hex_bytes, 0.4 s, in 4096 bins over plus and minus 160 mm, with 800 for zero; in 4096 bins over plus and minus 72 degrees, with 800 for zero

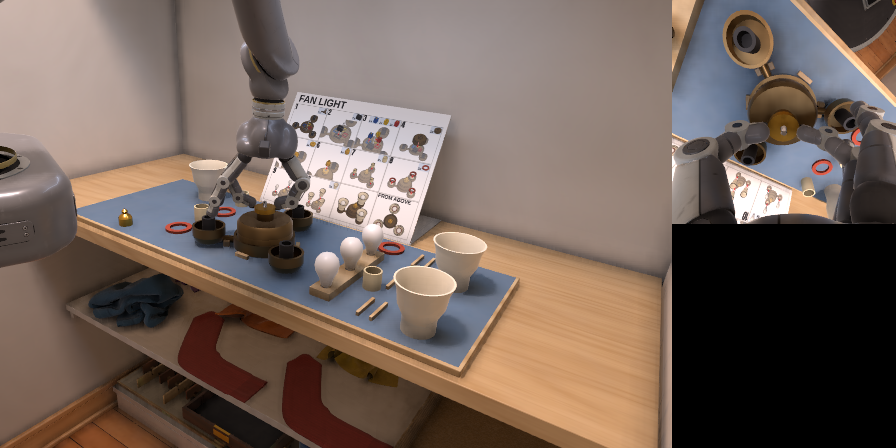R -119 341 911, -3 100 0, -100 -3 -2, 33, tips 0 -30 158, 30 95 176, 0 26 161, -30 95 176. Base. Camera 440, 2 38 93, 100 -6 0

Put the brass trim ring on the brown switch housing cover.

7FD804754800800800BBA800797818800800800800882827800800800800800800
